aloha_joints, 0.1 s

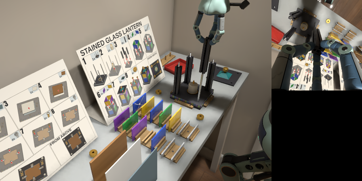R joints 0 -17 121 1 65 -79, 287 8 1074, 0 2 -100, 19 98 2, 17, tips 0 -13 145, 16 9 147, -16 9 146. Torso joints 216. Base. Camera 158 774 1396, 39 -71 -58, -89 -46 -3
[-0.006, -0.294, 2.120, 0.026, 1.138, -1.384, 0.12, 0.000, -0.013, 0.145, 0.016, 0.009, 0.147, -0.016, 0.009, 0.146, 0.216, 0.000, 0.000, 0.000]

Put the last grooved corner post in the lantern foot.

[0.006, -0.287, 2.132, 0.038, 1.118, -1.402, 0.02, 0.000, -0.005, 0.142, -0.006, 0.000, 0.135, 0.006, 0.003, 0.135, 0.216, 0.000, 0.000, 0.000]
